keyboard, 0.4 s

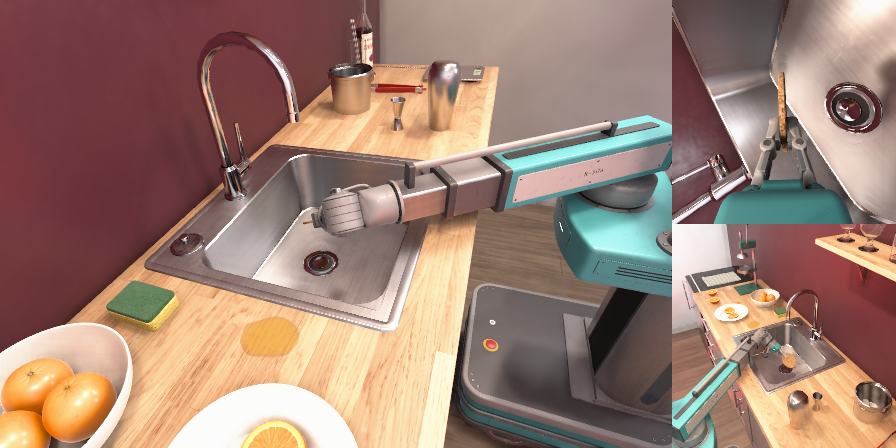R -65 529 698, -23 61 76, 15 79 -59, 5. Camera 1396, -5 62 79, 100 8 0

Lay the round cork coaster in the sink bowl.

> d11 f39 w24 k16 e7 l5 x5
